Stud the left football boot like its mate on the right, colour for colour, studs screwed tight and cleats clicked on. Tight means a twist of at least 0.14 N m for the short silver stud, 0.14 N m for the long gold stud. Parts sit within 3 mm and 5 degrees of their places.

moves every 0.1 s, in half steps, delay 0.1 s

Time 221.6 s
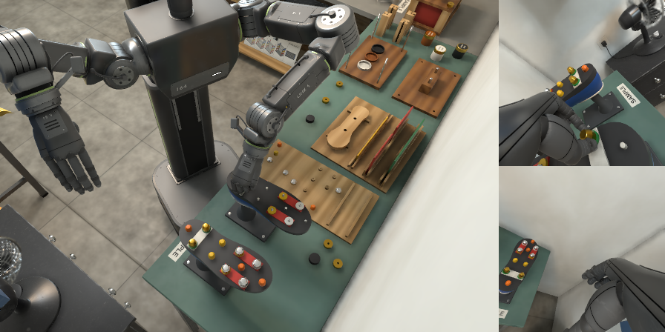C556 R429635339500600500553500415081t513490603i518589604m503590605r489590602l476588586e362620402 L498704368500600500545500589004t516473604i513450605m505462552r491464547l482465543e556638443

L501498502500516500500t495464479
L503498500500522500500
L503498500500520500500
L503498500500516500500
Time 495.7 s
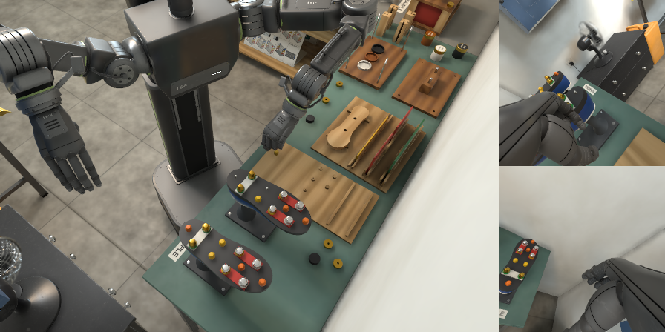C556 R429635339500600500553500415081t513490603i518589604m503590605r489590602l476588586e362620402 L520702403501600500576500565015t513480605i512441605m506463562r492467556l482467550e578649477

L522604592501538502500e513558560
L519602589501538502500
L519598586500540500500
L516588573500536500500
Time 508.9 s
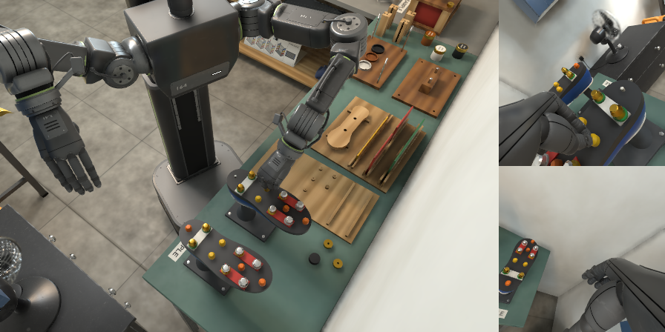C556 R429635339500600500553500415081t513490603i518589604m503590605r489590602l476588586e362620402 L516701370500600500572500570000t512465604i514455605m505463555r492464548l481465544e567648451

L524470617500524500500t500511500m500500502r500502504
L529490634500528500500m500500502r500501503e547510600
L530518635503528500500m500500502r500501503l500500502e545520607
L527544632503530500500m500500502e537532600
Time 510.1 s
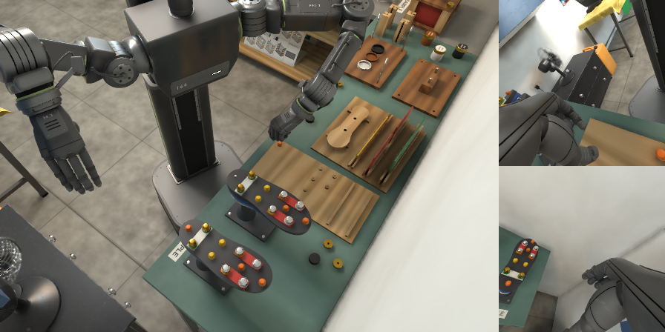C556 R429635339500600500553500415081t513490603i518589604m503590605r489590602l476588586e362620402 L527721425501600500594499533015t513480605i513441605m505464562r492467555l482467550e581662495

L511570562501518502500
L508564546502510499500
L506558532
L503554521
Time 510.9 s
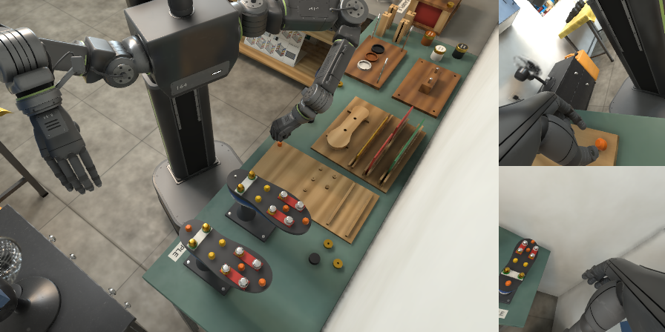C556 R429635339500600500553500415081t513490603i518589604m503590605r489590602l476588586e362620402 L530741439501600501598499521015t513480605i513441605m505464562r492467555l482467550e580669504

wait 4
L497500500
hold
hold
hold
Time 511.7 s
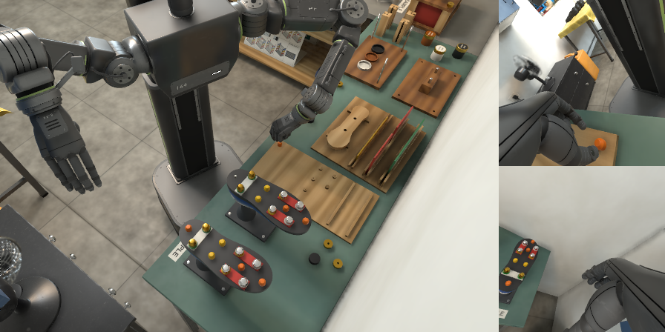C556 R429635339500600500553500415081t513490603i518589604m503590605r489590602l476588586e362620402 L530741439501600501598499521015t513480605i513441605m505464562r492467555l482467550e580669504

L500514500e502498490
L501528502498500501500
L501534502
L501530502
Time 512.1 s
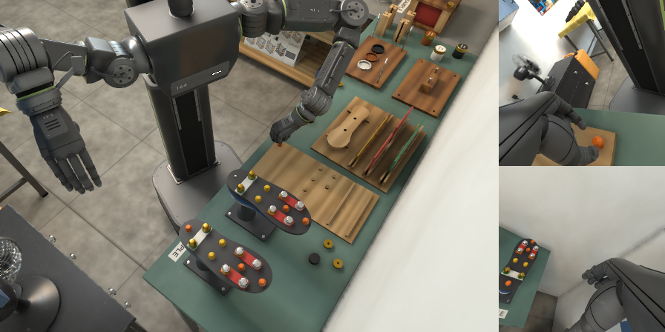C556 R429635339500600500553500415081t513490603i518589604m503590605r489590602l476588586e362620402 L530744439500600501598499521015t513480605i513441605m505464562r492467555l482467550e580669503

L501526502
L500524503
hold
L498508501
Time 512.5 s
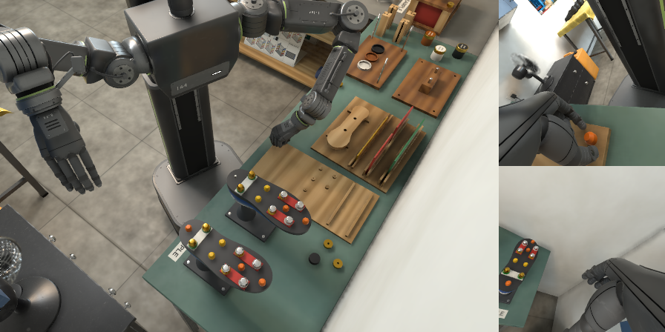C556 R429635339500600500553500415081t513490603i518589604m503590605r489590602l476588586e362620402 L530748439500600500598500521015t513480605i513441605m505464562r492467555l482467550e580671501

hold
Lt500497500i500503500
Lt500495500i500505500
Lt500495500i500505500
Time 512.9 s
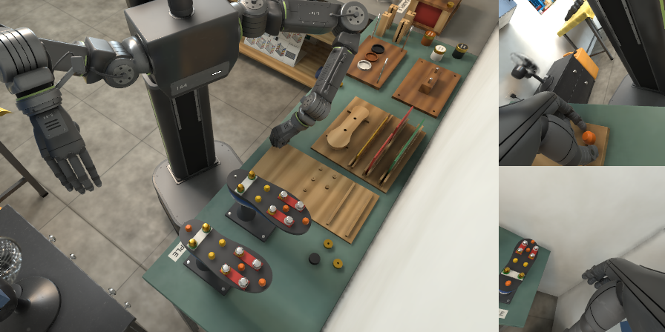C556 R429635339500600500553500415081t513490603i518589604m503590605r489590602l476588586e362620402 L530749439500600500598500521013t513479605i513442606m505464562r492467555l482467550e580672501

Lt500496500i500506500
Lt499496500i500506500
Lt499496500i500506500
Lt500499499i500503499
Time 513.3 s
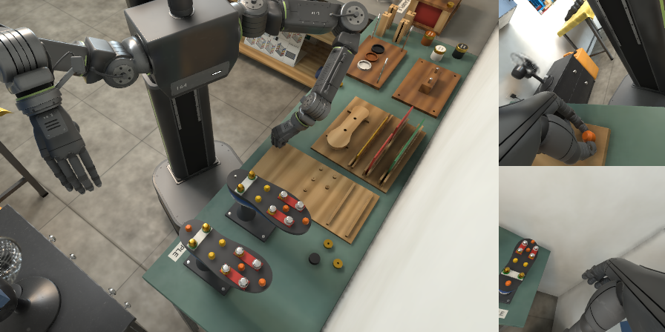C556 R429635339500600500553500415081t513490603i518589604m503590605r489590602l476588586e362620402 L530749439500600500598500521006t512474605i513448606m505464562r492467555l482467550e580671501

Lt501495498i501506498m500500499r500500499l500500499
Lt501493498i501507498m500500497r500500498l501500498
Lr500500497
Lm500500497l501500498
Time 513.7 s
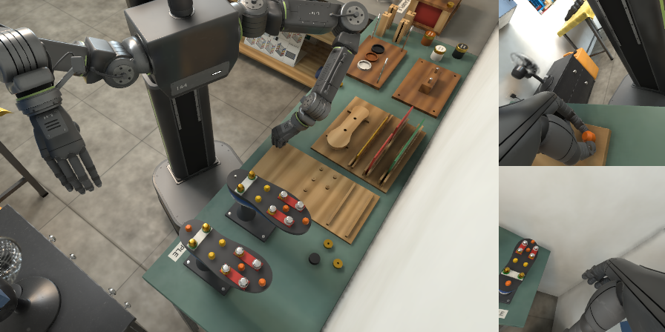C556 R429635339500600500553500415081t513490603i518589604m503590605r489590602l476588586e362620402 L530749439500600500598500521004t513474604i513450606m505463560r492467554l482467549e580672501

Lm500500497r500500498l500500498
Lr500499498l500500498
hold
hold
L497476500
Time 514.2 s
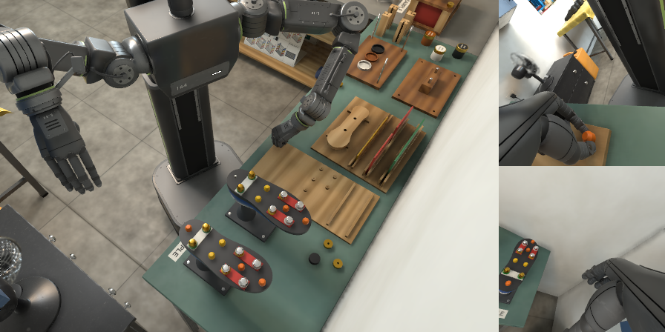C556 R429635339500600500553500415081t513490603i518589604m503590605r489590602l476588586e362620402 L530749439500600500598500521004t513474604i513450606m505463557r492466551l482467546e580671501

L496450495m500500499r500499499l500499499
L487418482500496500500
L478396466500492500500
L467386447500482500500e505462469
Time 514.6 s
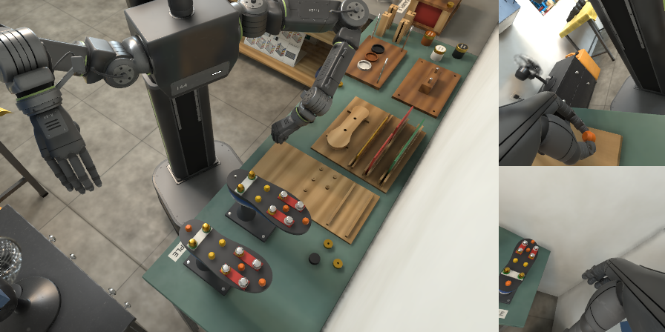C556 R429635339500600500553500415081t513490603i518589604m503590605r489590602l476588586e362620402 L529740437500600500597500522004t513473604i513450606m505463556r492465550l482466545e580670502

L458386433500476500500e506458449
L452390423500472500500e503454434
L449392420501472502500e498452422
L448392418498472501500e494448420
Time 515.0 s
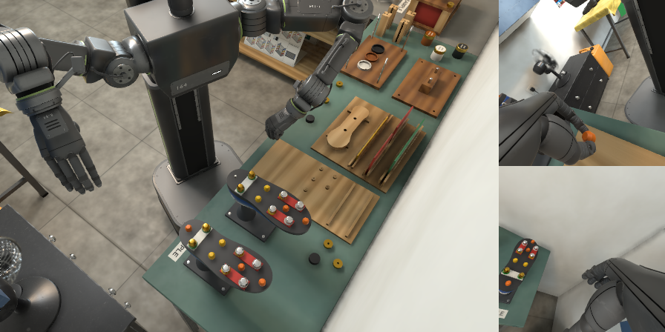C556 R429635339500600500553500415081t513490603i518589604m503590605r489590602l476588586e362620402 L523722426501600501594499535004t513473604i513450606m505463556r492465550l482466545e581663495

L446392417498474501500e489442417
L445396415498474501500
L444402411498474501500
L439420402498472501500
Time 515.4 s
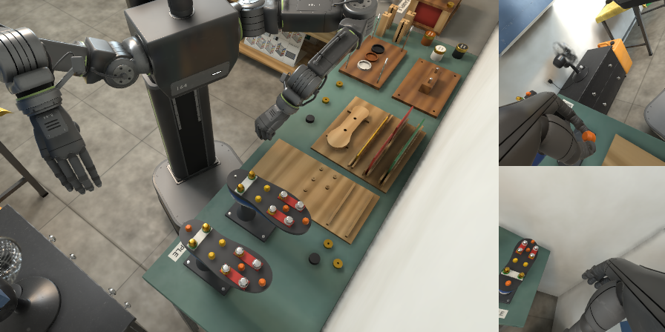C556 R429635339500600500553500415081t513490603i518589604m503590605r489590602l476588586e362620402 L514704411500600501587499549004t513473604i513450606m505463556r492465550l482466545e579654481

L434442393498472501500e454448389
L430468389498472501500e445456384
L430490389498472501500e438464389
L440508404497476500500
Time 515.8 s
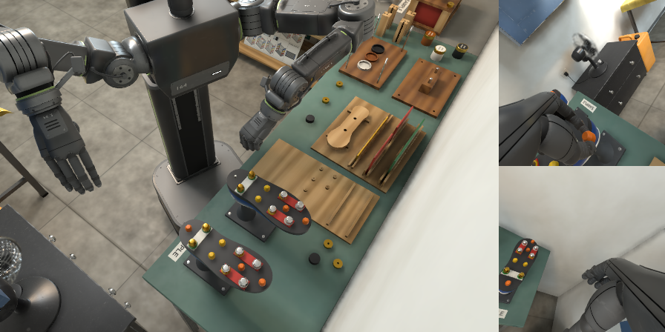C556 R429635339500600500553500415081t513490603i518589604m503590605r489590602l476588586e362620402 L503695393500600501579499562004t513473604i513450606m505463556r492465550l482466545e573644463

L452518423497482500500t502494498
L467526447497488500500
L478532466
L489528481
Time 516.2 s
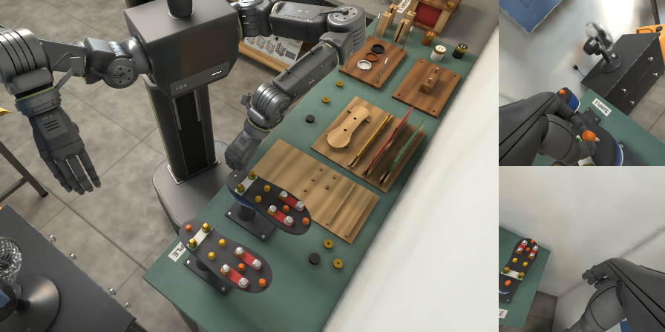C556 R429635339500600500553500415081t513490603i518589604m503590605r489590602l476588586e362620402 L495698380500600501572499569004t514473604i513450606m505463556r492465550l482466545e564642449

hold
hold
hold
hold
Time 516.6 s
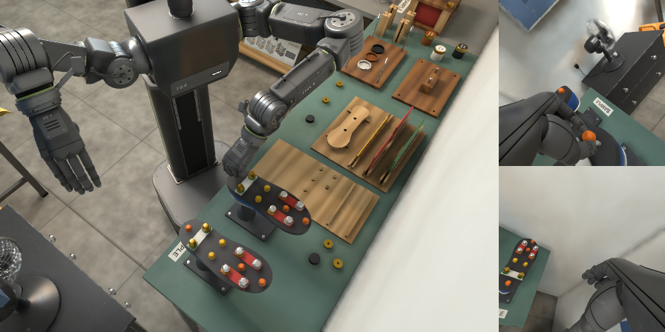C556 R429635339500600500553500415081t513490603i518589604m503590605r489590602l476588586e362620402 L494700378500600500571500570004t514473604i513450606m505463556r492465550l482466545e562643446

hold
hold
L503498503
L504498505
hold
Lt500494499i501506498
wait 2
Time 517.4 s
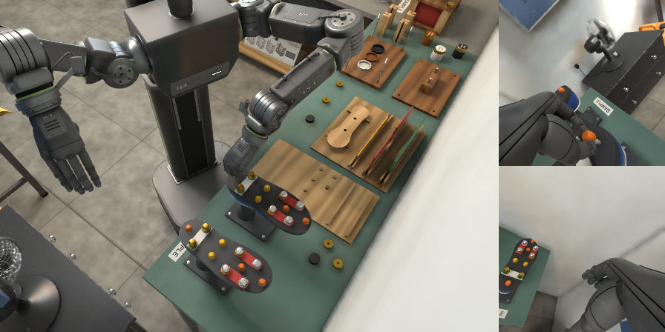C556 R429635339500600500553500415081t513490603i518589604m503590605r489590602l476588586e362620402 L494700378500600500571500570004t514474604i513450606m505463556r492465550l482466545e562644447

L500504503
L501508502
L501512502
L501514502
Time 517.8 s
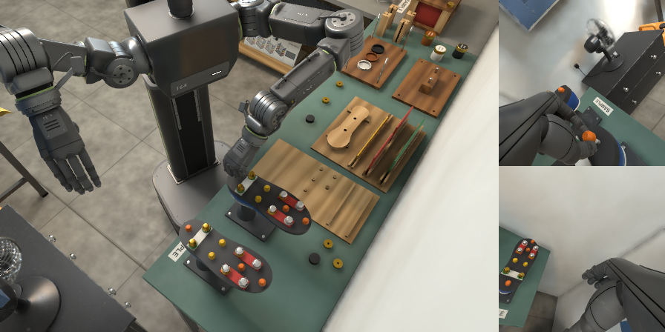C556 R429635339500600500553500415081t513490603i518589604m503590605r489590602l476588586e362620402 L494701378500600500571500570005t513474605i513450606m505463556r492465550l482466545e562644447

L500516503
L500516503
L500516503
L501514504
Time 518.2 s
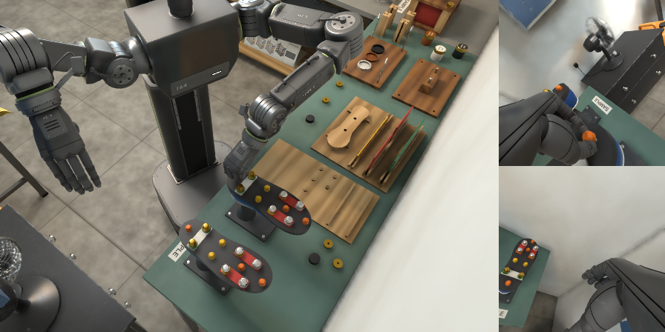C556 R429635339500600500553500415081t513490603i518589604m503590605r489590602l476588586e362620402 L494704378500600500571500570005t513474605i513450606m505463556r492465550l482466545e563645446

hold
hold
hold
L500500503
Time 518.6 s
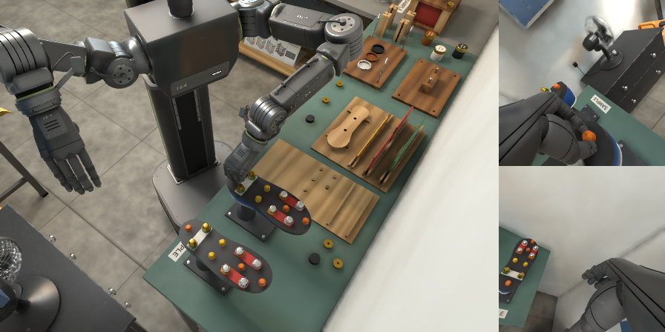C556 R429635339500600500553500415081t513490603i518589604m503590605r489590602l476588586e362620402 L494706378500600500571500570004t513474605i513450606m505463556r492465550l482466545e563646446

hold
hold
Lt500497499i501503499
Lt500499500i500500501
